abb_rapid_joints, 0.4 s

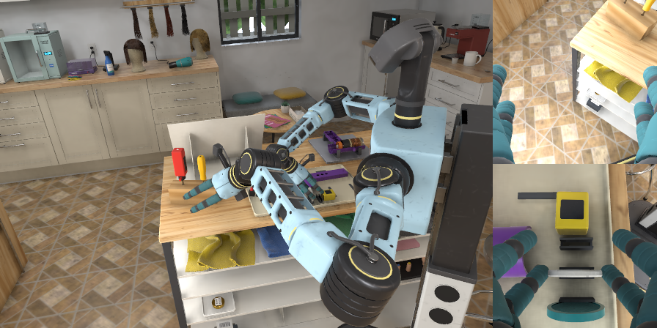R joints 90 35 -116 96 -77 100 112, 354 -227 60, -51 -38 -77, -61 79 0, 63, tips 19 -40 131, 19 39 131, -19 33 131, -19 -33 132. L joints 80 99 -63 139 -100 52 -60, 463 278 315, 75 -25 -61, -32 -95 0, 112, tips 19 66 131, 19 -66 131, -19 -66 131, -19 66 131. Torso joints 687. Base. Camera 3 915 793, 43 -77 -46, -89 -46 -6
T_ROB_R: MoveAbsJ [90.3,34.6,-116.1,96.0,-77.0,100.4,112.2], vmax, fine, tool0;
T_ROB_R: g_MoveTo 63.0;
T_ROB_R: Set_thumb [18.6,-39.7,130.8];
T_ROB_R: Set_index [18.6,39.5,130.8];
T_ROB_R: Set_middle [-18.6,32.6,131.4];
T_ROB_R: Set_ring [-18.6,-33.0,132.0];
T_ROB_L: MoveAbsJ [80.5,99.2,-63.5,139.5,-99.5,52.0,-60.2], vmax, fine, tool0;
T_ROB_L: g_MoveTo 111.7;
T_ROB_L: Set_thumb [18.6,66.0,131.1];
T_ROB_L: Set_index [18.6,-66.1,131.0];
T_ROB_L: Set_middle [-18.6,-66.1,131.0];
T_ROB_L: Set_ring [-18.6,66.1,131.0];
Set_torso [687.1];
Set_base [0.0,0.0,0.0];

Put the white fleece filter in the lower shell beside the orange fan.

T_ROB_R: MoveAbsJ [93.8,36.5,-114.3,99.0,-74.5,103.8,113.2], vmax, fine, tool0;
T_ROB_R: g_MoveTo 63.1;
T_ROB_R: Set_thumb [18.6,-39.2,131.0];
T_ROB_R: Set_index [18.6,39.4,130.6];
T_ROB_R: Set_middle [-18.6,16.3,128.4];
T_ROB_R: Set_ring [-18.6,-17.1,129.4];
T_ROB_L: Set_thumb [18.6,66.1,131.0];
T_ROB_L: Set_ring [-18.6,66.2,131.0];
